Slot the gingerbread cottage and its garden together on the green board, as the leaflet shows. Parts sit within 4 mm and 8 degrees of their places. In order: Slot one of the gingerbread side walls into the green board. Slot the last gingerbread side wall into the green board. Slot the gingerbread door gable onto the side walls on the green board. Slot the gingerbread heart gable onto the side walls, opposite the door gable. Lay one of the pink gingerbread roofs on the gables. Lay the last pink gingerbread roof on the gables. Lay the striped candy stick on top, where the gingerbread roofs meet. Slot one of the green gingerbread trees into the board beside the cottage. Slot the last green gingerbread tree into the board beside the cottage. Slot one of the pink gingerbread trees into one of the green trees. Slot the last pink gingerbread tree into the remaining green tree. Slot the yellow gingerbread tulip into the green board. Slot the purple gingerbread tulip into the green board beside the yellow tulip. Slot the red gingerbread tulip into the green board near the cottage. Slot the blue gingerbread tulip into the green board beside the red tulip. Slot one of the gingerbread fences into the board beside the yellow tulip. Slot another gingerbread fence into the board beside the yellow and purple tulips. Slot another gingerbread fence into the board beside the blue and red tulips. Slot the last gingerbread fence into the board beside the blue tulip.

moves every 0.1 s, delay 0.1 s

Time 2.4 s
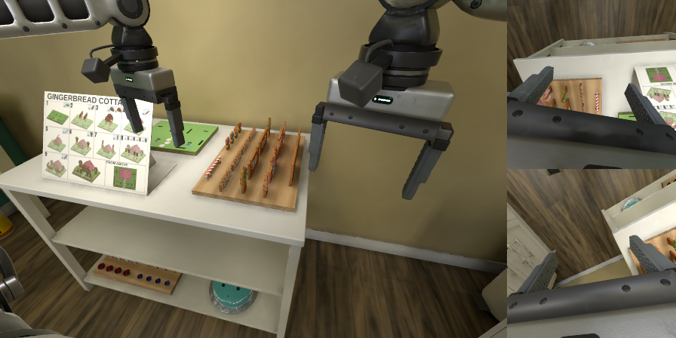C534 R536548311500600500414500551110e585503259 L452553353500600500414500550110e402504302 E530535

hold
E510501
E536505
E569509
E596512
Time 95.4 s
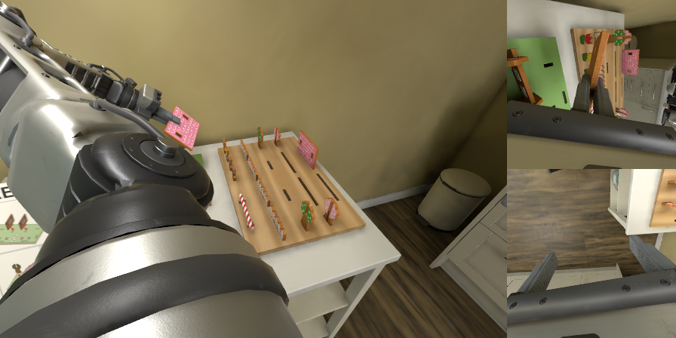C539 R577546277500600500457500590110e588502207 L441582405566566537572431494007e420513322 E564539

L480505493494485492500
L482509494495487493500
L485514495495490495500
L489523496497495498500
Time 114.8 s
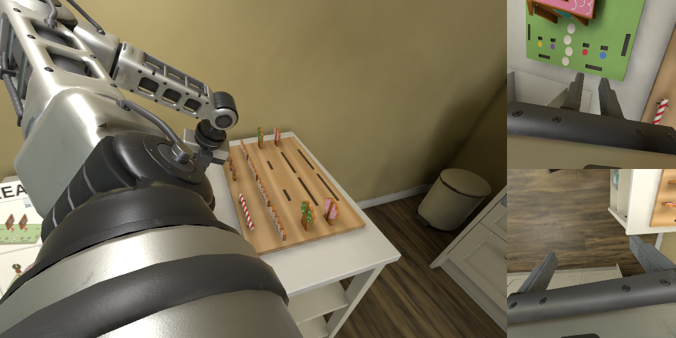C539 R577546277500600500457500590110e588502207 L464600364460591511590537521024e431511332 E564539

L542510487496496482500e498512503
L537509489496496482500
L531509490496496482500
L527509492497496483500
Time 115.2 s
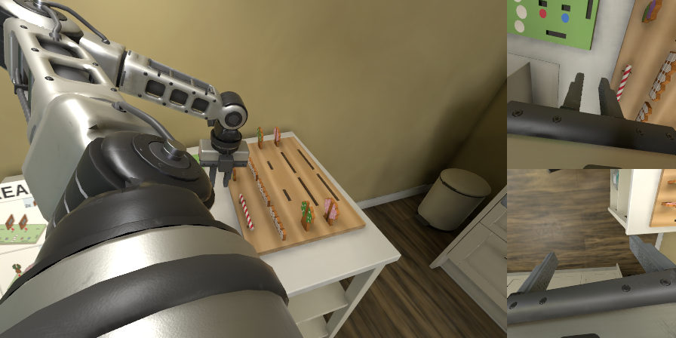C539 R577546277500600500457500590110e588502207 L481604359486599503596513525024e430515333 E564539

L526512492497497487500
L527516492498498491500
L525522493
L520525494
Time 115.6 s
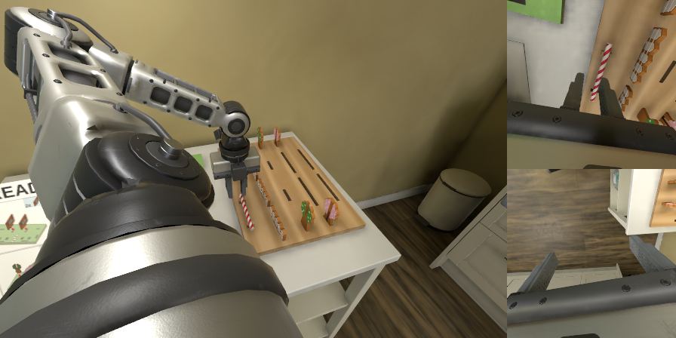C539 R577546277500600500457500590110e588502207 L492611356500600500596500528024e433519337 E564539

L512522496
L504516498
L501508500
L500503500
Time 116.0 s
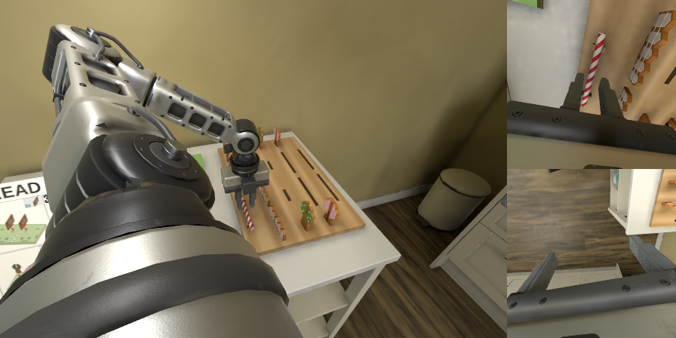C539 R577546277500600500457500590110e588502206 L495619355500600500596500528024e437523341 E564539

hold
hold
L500505499500501499500
L499510498
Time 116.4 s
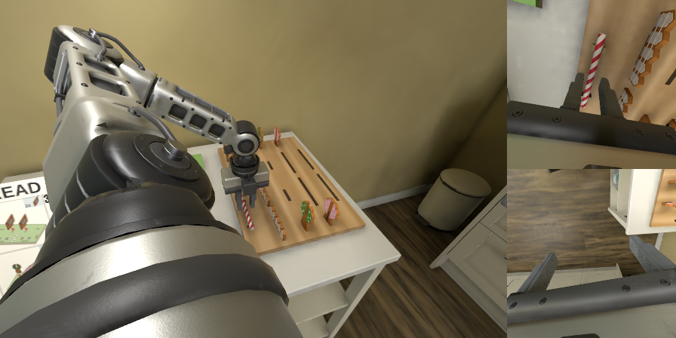C539 R577546277500600500457500590110e588502207 L495620354500600500596500528024e438524341 E564539

L500510499
L500507500
L500504500
hold
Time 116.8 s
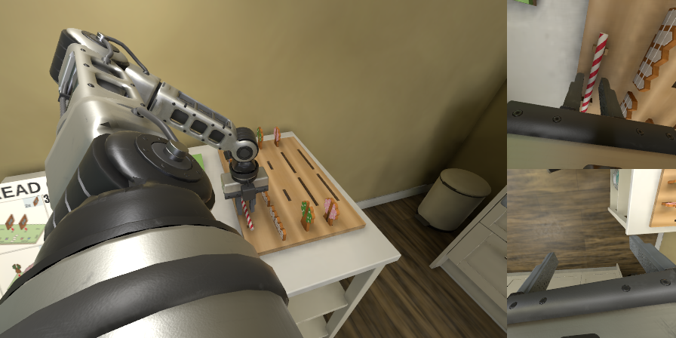C539 R577546277500600500457500590110e588502207 L495623354501600500596499527024e439525342 E564539

hold
L500500500500501500476
hold
L500500500500500500500
hold
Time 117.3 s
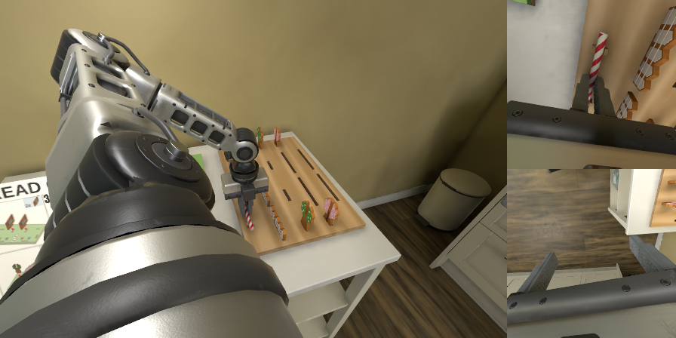C539 R577546277500600500457500590110e588502207 L495623354501600500596499527009e439525342 E564539

hold
hold
L499491500
L498480500
L493469504
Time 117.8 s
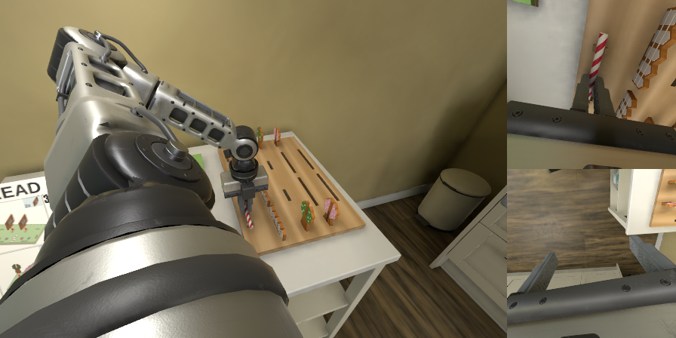C539 R577546277500600500457500590110e588502206 L495619354500600500596500527009e437523340 E564539

L485464509e481485482
L473466515499500501500
L463471520
L458478523499500502500
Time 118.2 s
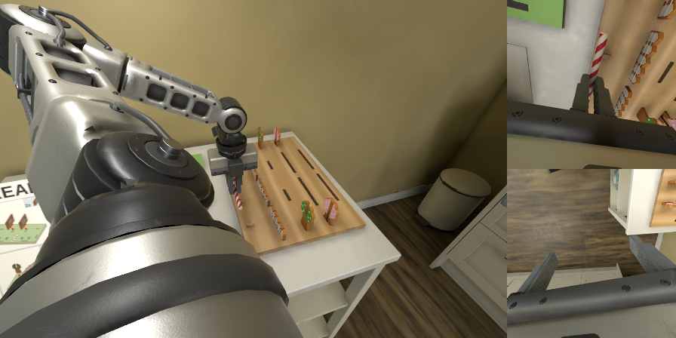C539 R577546277500600500457500590110e588502207 L484604360500600499596501527009e428515331 E564539

L456483524500500503500
L455486525500499503500
L455487526
L455487525499500502500e492500490
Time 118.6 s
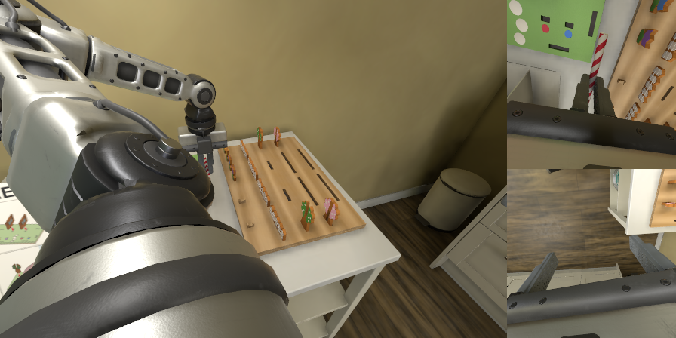C539 R577546277500600500457500590110e588502207 L464597371497600499596504528009e423510324 E564539

L454487525
L454487525500500502500
L455487525500500503500
L455487525
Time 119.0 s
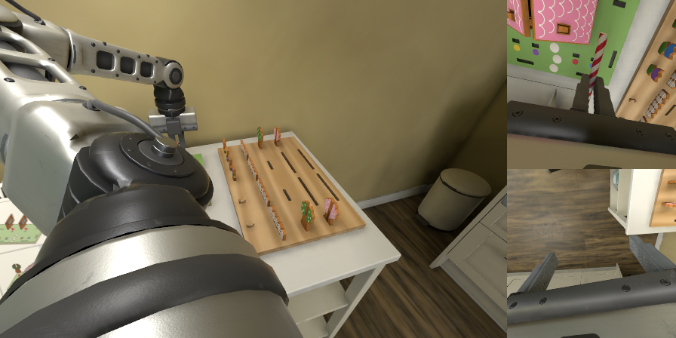C539 R577546277500600500457500590110e588502207 L444591382494600498596507528009e421511322 E564539

L455488525499500502500
L457490524499500502500
L461493523500500503500
L467503519
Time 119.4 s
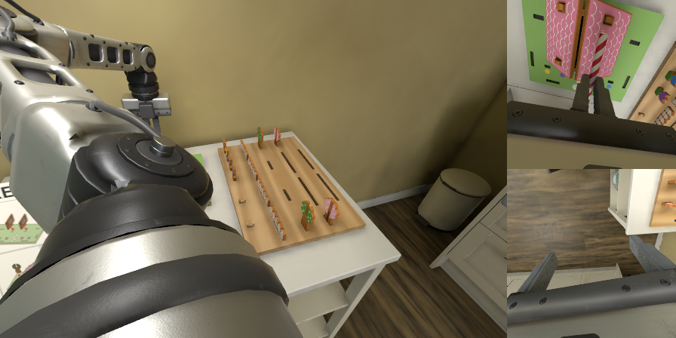C539 R577546277500600500457500590110e588502206 L425587393491600496596510528009e423514326 E564539

L475513514
L486516508
L496514503
L500509500
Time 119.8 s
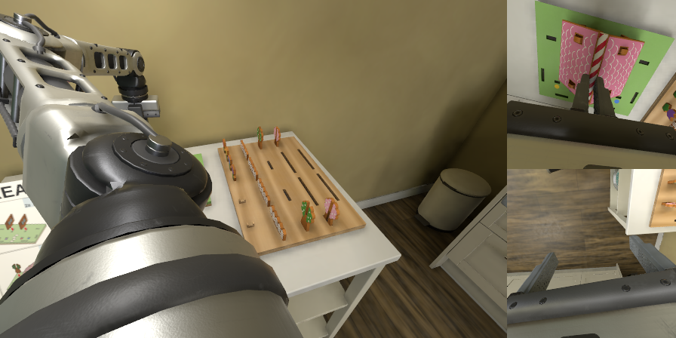C539 R577546277500600500457500590110e588502206 L418593397490599497596510528009e425519329 E564539

L500504500
L500502500
hold
hold
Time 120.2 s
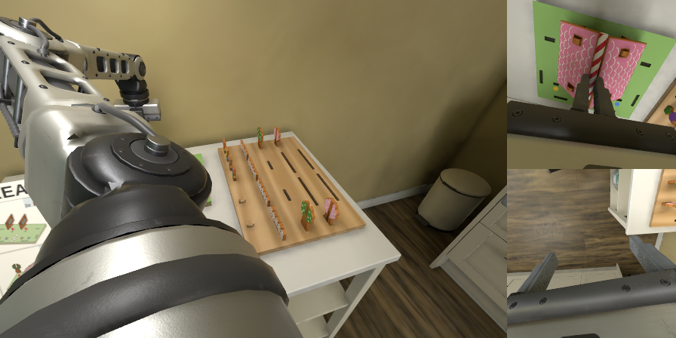C539 R577546277500600500457500590110e588502207 L418594397490599497596510528009e425519329 E564539

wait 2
L501501499
L501502499
L500503499
L500504500
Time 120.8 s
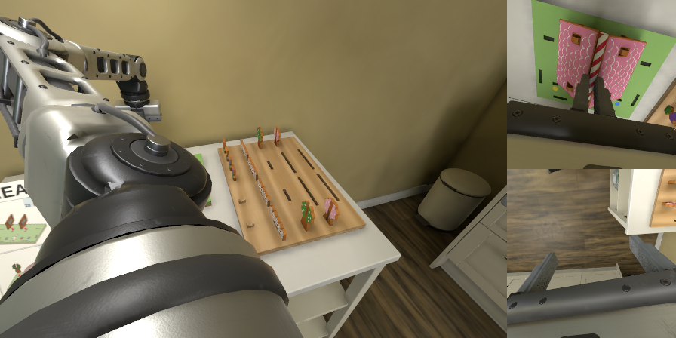C539 R577546277500600500457500590110e588502207 L419595397490599497596511528009e425519329 E564539

L501505500
hold
L500501500
hold
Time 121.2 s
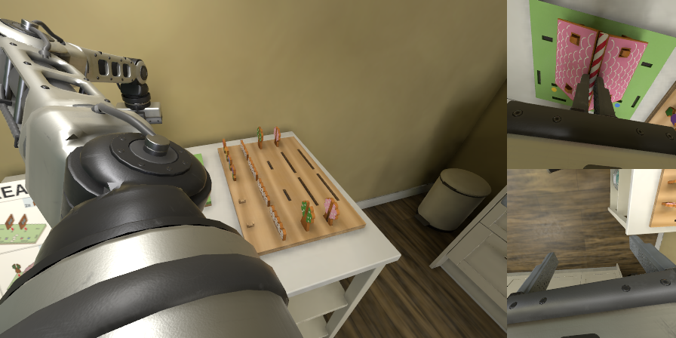C539 R577546277500600500457500590110e588502207 L419596397490599497596511528009e425520330 E564539

hold
L500500500500500500515
hold
hold
hold
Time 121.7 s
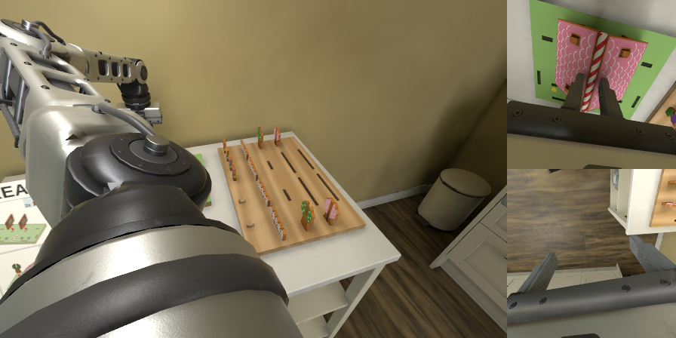C539 R577546277500600500457500590110e588502207 L419596397490599497596510528024e425520330 E564539

L500498500
L500488500
L504480499
L520487496497499500500
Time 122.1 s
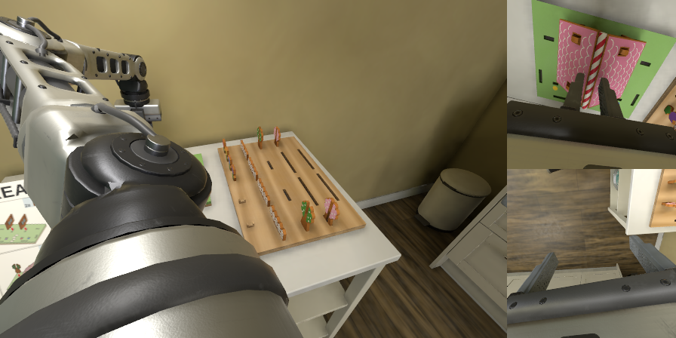C539 R577546277500600500457500590110e588502207 L419592397490599497596511528024e425518329 E564539

L536501492495499500500
L545514490494499499500
L547522489493499499500
L548525489494499499500
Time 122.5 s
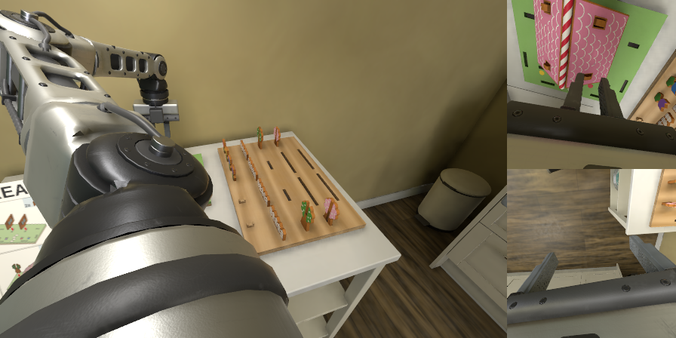C539 R577546277500600500457500590110e588502207 L437596392491599488595512528024e428519332 E564539

L549523489495499500500
L549520487496500501500
L549518486497501501500
L549515485497501501500
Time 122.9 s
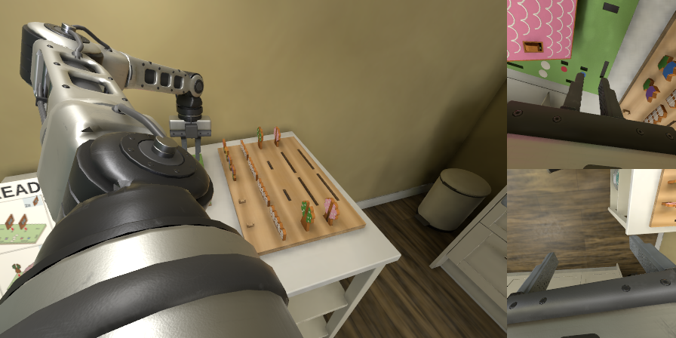C539 R577546277500600500457500590110e588502207 L459605387490598482595515527024e434523338 E564539

L550511484498501501500
L550508482499501502500
L549505481501501503500
L549502480502502503500
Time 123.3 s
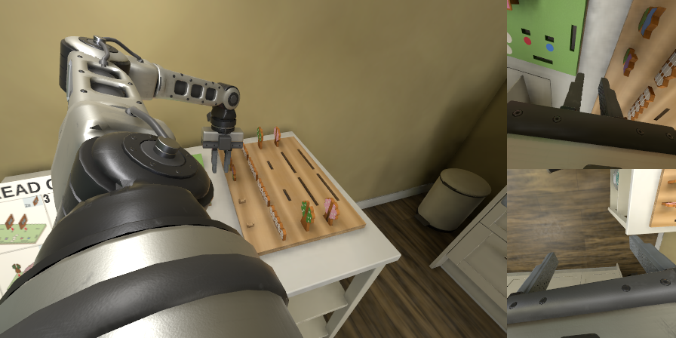C539 R577546277500600500457500590110e588502207 L481609379486597481595519526024e441528343 E564539

L549499479503502502500
L548496478505502502500
L547493477506502502500
L546490475508502502500
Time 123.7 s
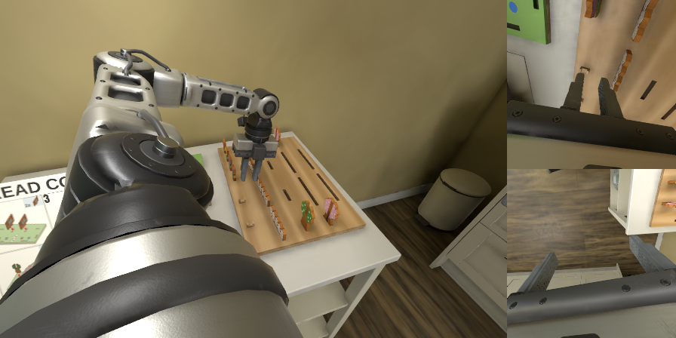C539 R577546277500600500457500590110e588502207 L502608369482598488595521524024e449533348 E564539

L544487474509502502500
L541484474512501500500
L539481473514501499500
L536478473516501497500
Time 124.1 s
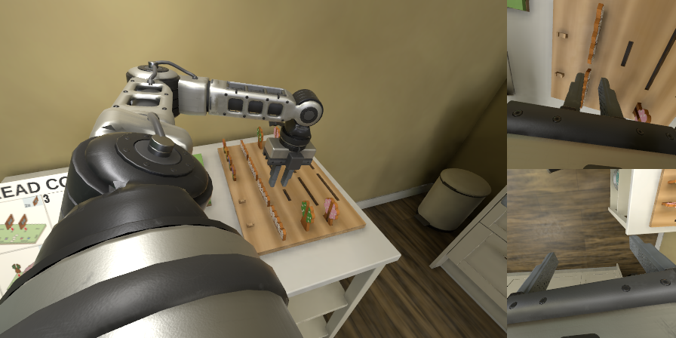C539 R577546277500600500457500590110e588502207 L521601357481598507595517525024e460539351 E564539

L532477474517500496500
L526478477517500495500
L520485481516500495500e524503503
L513504487511500496500
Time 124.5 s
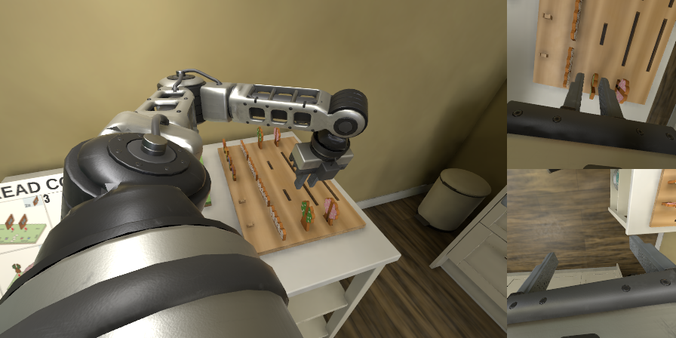C539 R577546277500600500457500590110e588502207 L533592347488594532596503527024e471542353 E564539

L507521492505500498500
L502524496
L501517499
L500509500
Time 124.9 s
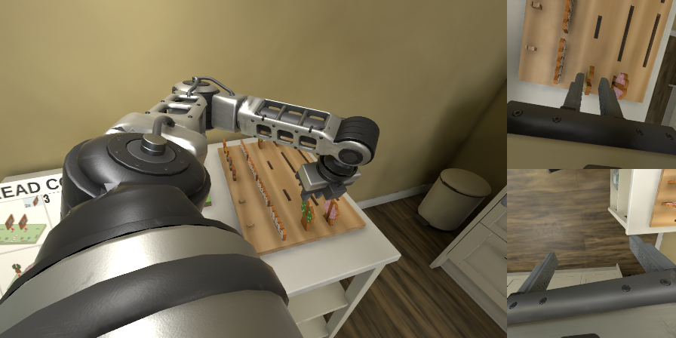C539 R577546277500600500457500590110e588502207 L535600345490593536596500527024e474545352 E564539

hold
hold
hold
L500508500
L500517500
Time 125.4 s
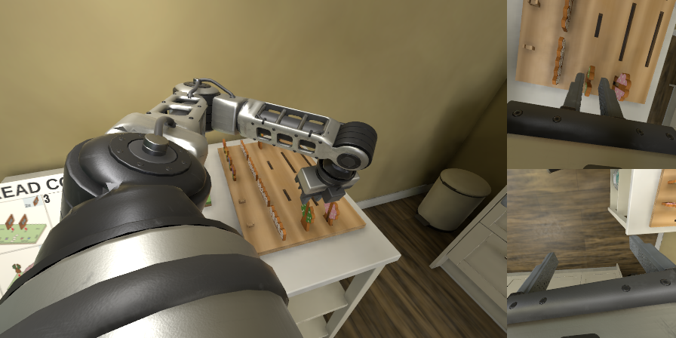C539 R577546277500600500457500590110e588502207 L535601345490593536596500527024e474546352 E564539

L500522500500499500500
L500523500
L501519500
L500513499
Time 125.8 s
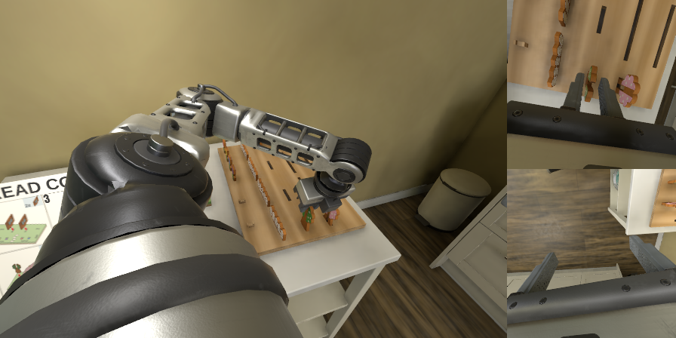C539 R577546277500600500457500590110e588502207 L535611345489593536596500528024e475549352 E564539

L500507499
L500502500
hold
L500499500500500500476
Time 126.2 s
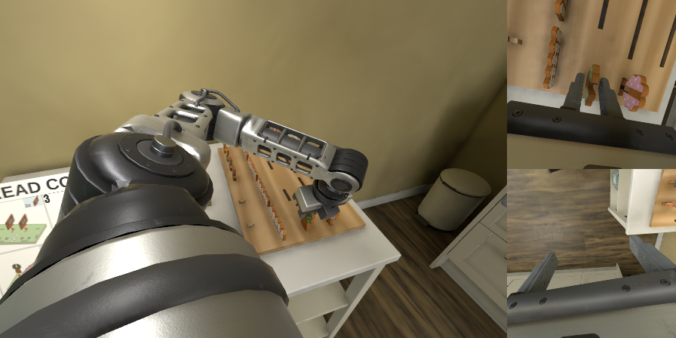C539 R577546277500600500457500590110e588502207 L535613344489593536596500528024e475550352 E564539

hold
hold
hold
hold
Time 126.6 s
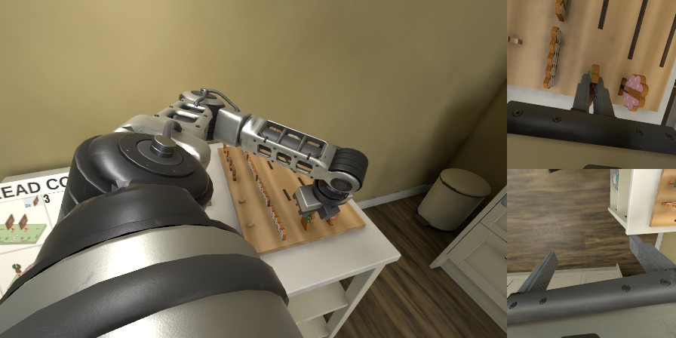C539 R577546277500600500457500590110e588502207 L535613344489593536596500528008e475550352 E564539

hold
L500491501
L499479501
L496468501
L491460503
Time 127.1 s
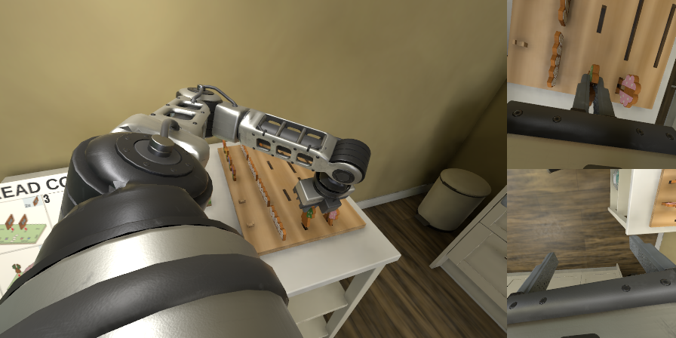C539 R577546277500600500457500590110e588502207 L534605345490593536596500528008e473547352 E564539

L481458507
L471461510
L467471511500496500500
L468481511500491500500
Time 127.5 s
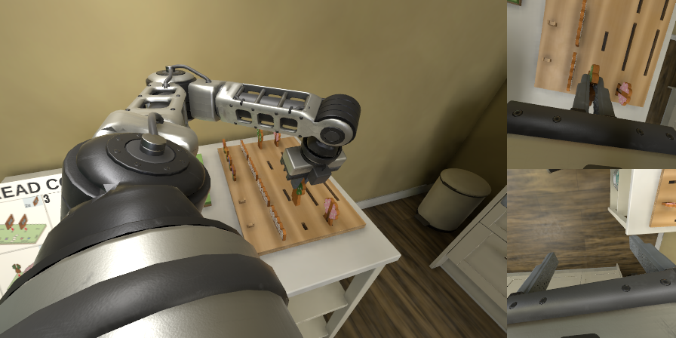C539 R577546277500600500457500590110e588502207 L523588349489593536595500530008e460538351 E564539

L470488510500486500500
L469492509500483501500
L463493511500482501500
L456494514500483500500
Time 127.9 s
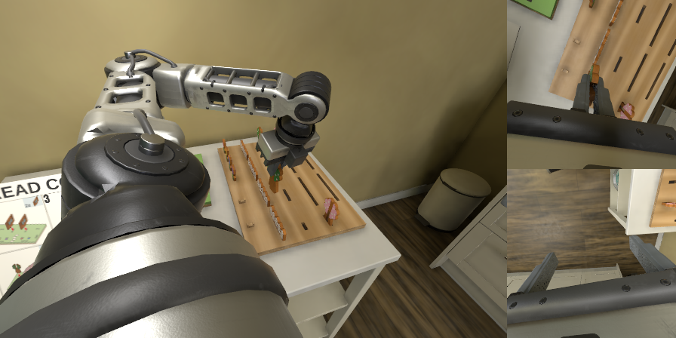C539 R577546277500600500457500590110e588502206 L508584353480593532586500552008e447532347 E564539

L451495516500484500500e457480475
L449495516500484500500e459483471
L449495516500484500500
L449495516500484501500
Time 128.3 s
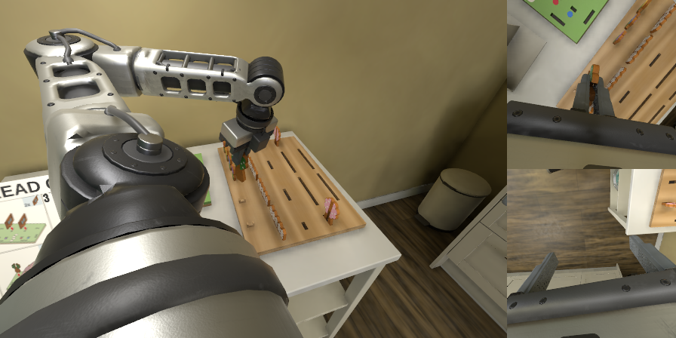C539 R577546277500600500457500590110e588501206 L486581360474593526570500571008e430523334 E564539

L449495516500485501500
L449495516500485501500
L449495516500485500500e480493473
L449495515500485500500e483495475
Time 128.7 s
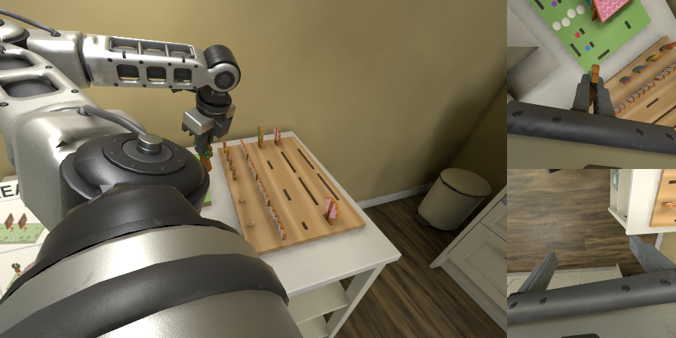C539 R576546277500600500457500590110e588501207 L463579368468593519552501586008e419518322 E564539

L450495515500484500500e488496480
L450495516500484501500e491497484
L450495516501485501500
L450495516501485501500
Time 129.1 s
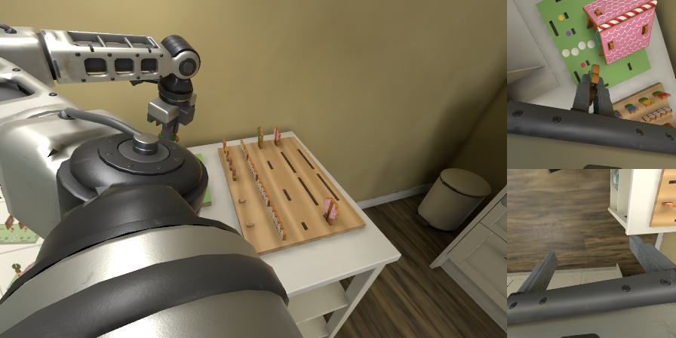C539 R577546277500600500457500590110e588502206 L441577375464593511530500595008e415516314 E564539

L450494516500485500500
L450495515500484500500
L450495515500484501500
L451496515500484501500
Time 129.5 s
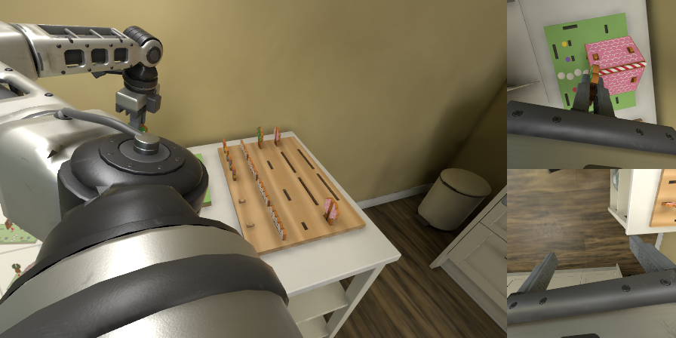C539 R577546277500600500457500590110e588502207 L419575382463593501506501600008e415515313 E564539

L457498513501483501500
L465501511501483501500
L473504509500484501500
L478507507500485501500
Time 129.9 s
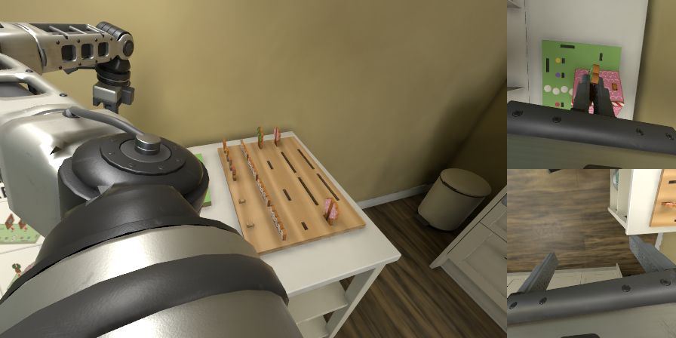C539 R577546277500600500457500590110e588502207 L402575386463593492480501598008e417517319 E564539

L476513508500491500500
L473519509
L476526509
L481531508501500501500
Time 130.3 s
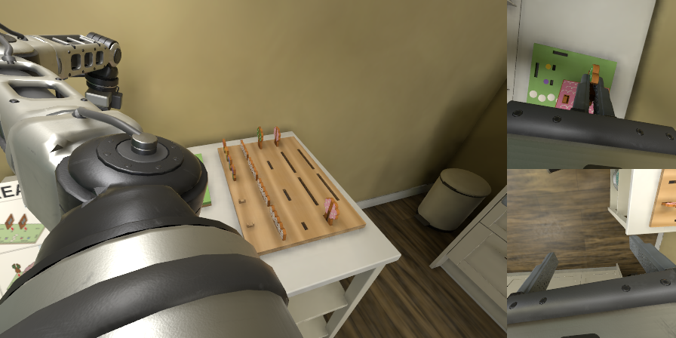C539 R577546277500600500457500590110e588502207 L391583390464593489472501596008e421523325 E564539

L487535505
L491537503
L495536502
L499533501
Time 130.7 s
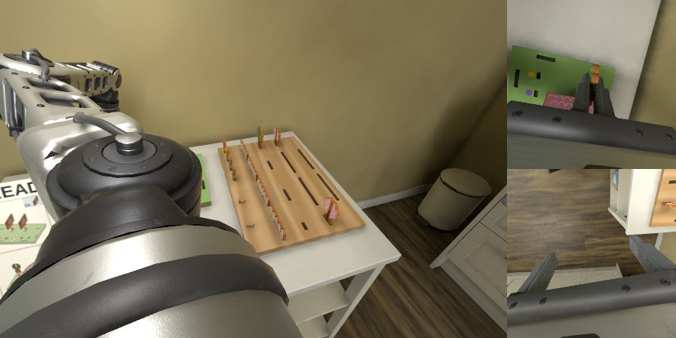C539 R577546277500600500457500590110e588502206 L387599392464592489472500596008e423531329 E564539

L500525500
L500516500
L500509500
L501505500
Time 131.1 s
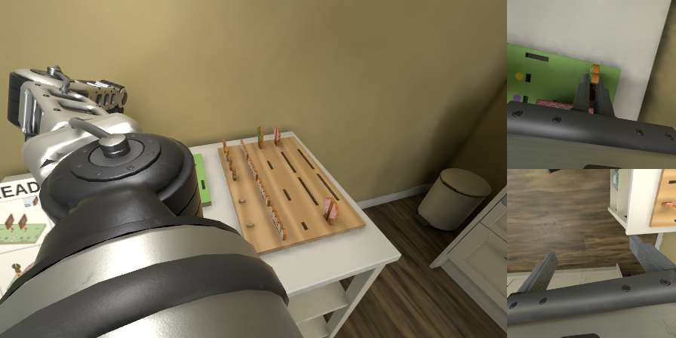C539 R577546277500600500457500590110e588502206 L387608392464593489472500596008e425535331 E564539

hold
hold
L500500501
hold
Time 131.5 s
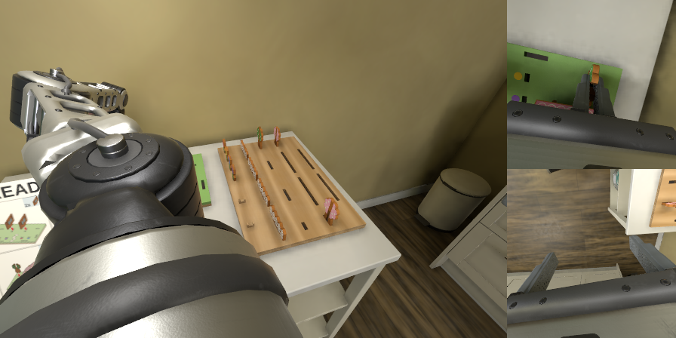C539 R577546277500600500457500590110e588502207 L387608392463592489472500596008e425535331 E564539

L500500500
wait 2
L500501500
L501501500
L501503500
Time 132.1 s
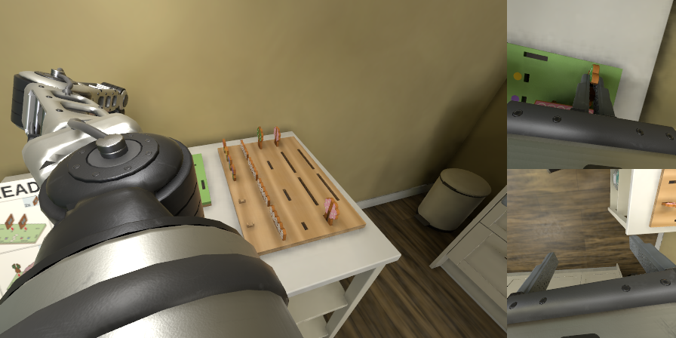C539 R577546277500600500457500590110e588502207 L387609392464593490472500596008e425535331 E564539

L500504500
L500504500
L500504500
L500504500
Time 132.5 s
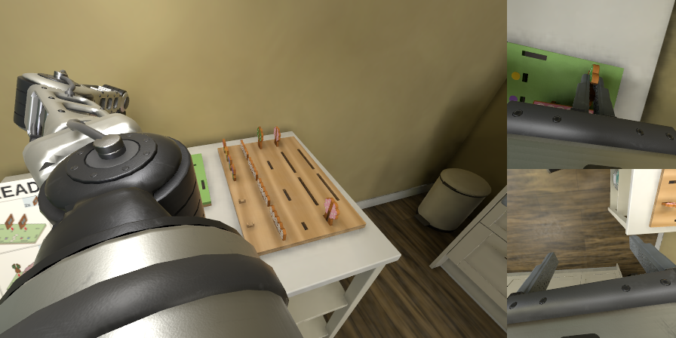C539 R576546277500600500457500590110e588502207 L387610392463592490472500596008e426536332 E564539

L500506500
L500508500
L500510500
hold
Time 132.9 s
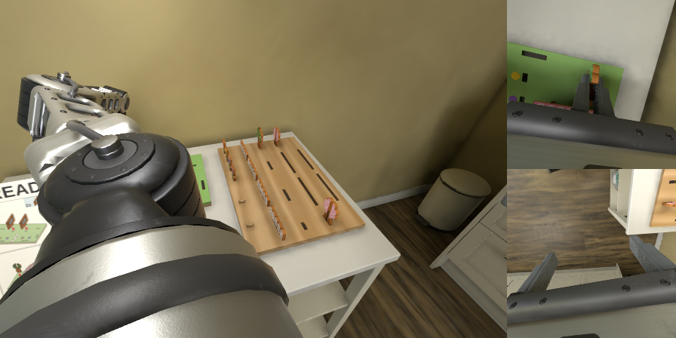C539 R576546277500600500457500590110e587502207 L387610392463592490472499596008e426537333 E564539

L499502501
hold
hold
hold
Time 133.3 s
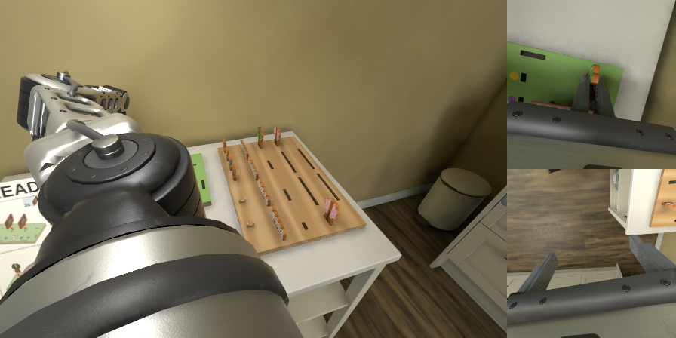C539 R577546277500600500457500590110e588501206 L387610392464593489472500596008e426537332 E564539

hold
L500500500
L501500499500500499500
L501499499500500498500
L501500499
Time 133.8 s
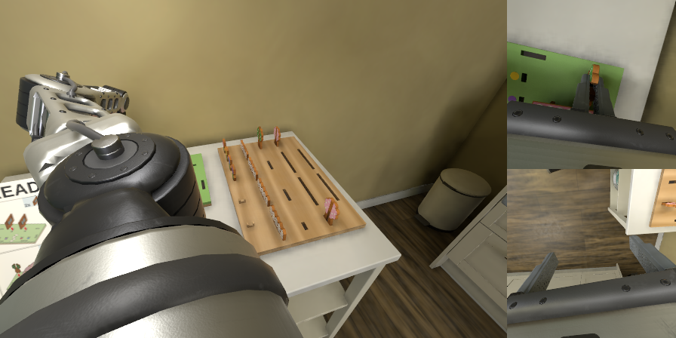C539 R577546277500600500457500590110e588501207 L387610392464593490472500596008e425537332 E564539

L501503499499500499500
L501505499
L501506499
L501504499
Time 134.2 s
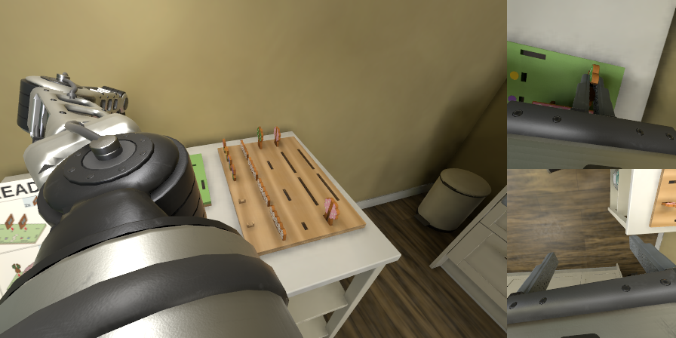C539 R577546277500600500457500590110e588501206 L387612392465593490472500596008e426538332 E564539

hold
hold
L501501499499500500516
hold
